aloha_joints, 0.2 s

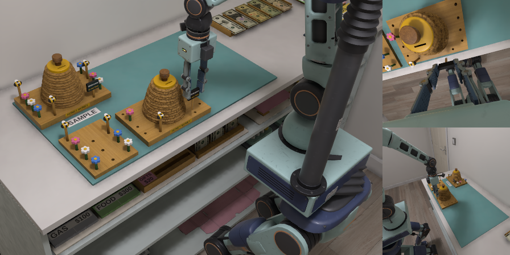R joints -6 6 11 126 -1 48 18, 370 102 153, 0 1 -100, -1 -100 -1, 43. Torso joints 313. Base. Camera -430 917 1021, 52 -53 -67, -68 -73 5
[-0.107, 0.109, 0.188, 2.200, -0.017, 0.833, 0.317, 0.31, 0.313, 0.000, 0.000, 0.000]

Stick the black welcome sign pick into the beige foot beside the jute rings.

[-0.059, 0.174, 0.151, 2.165, -0.037, 0.802, 0.244, 0.23, 0.313, 0.000, 0.000, 0.000]
